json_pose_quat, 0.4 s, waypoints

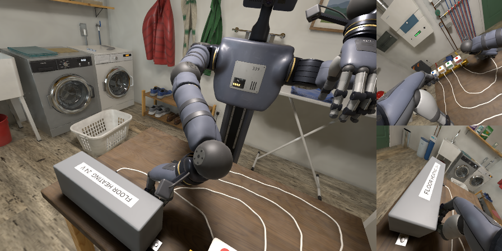R 642 -115 53, 9 -4 -99, -34 -94 1, 6, tips 14 38 124, 27 58 126, 9 59 126, -10 43 56, -22 42 51. L 452 196 341, 0 0 -100, -100 0 0, 96, tips 15 12 123, 21 -106 124, 4 -106 125, -13 -107 122, -28 -104 102. Base. Camera 910 25 459, -83 -27 -50, -36 93 11
{"right": {"position": [0.642, -0.115, 0.053], "rotation": [0.012, 0.983, -0.174, 0.050], "gripper": 0.006, "thumb": [0.014, 0.038, 0.124], "index": [0.027, 0.058, 0.126], "middle": [0.009, 0.059, 0.126], "ring": [-0.010, 0.043, 0.056], "little": [-0.022, 0.042, 0.051]}, "left": {"position": [0.452, 0.196, 0.341], "rotation": [0.000, -0.707, 0.708, -0.001], "gripper": 0.096, "thumb": [0.015, 0.012, 0.123], "index": [0.021, -0.106, 0.124], "middle": [0.004, -0.106, 0.125], "ring": [-0.013, -0.107, 0.122], "little": [-0.028, -0.104, 0.102]}, "base": [0.000, 0.000, 0.000]}

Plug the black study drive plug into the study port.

{"right": {"position": [0.649, -0.115, 0.053], "rotation": [0.010, 0.984, -0.170, 0.057], "gripper": 0.000, "thumb": [0.019, 0.068, 0.109], "index": [0.021, 0.040, 0.118], "middle": [0.005, 0.042, 0.117], "ring": [-0.010, 0.042, 0.056], "little": [-0.021, 0.041, 0.052]}, "left": {"position": [0.456, 0.196, 0.340], "rotation": [-0.001, -0.707, 0.708, 0.000]}, "base": [0.000, 0.000, 0.001]}
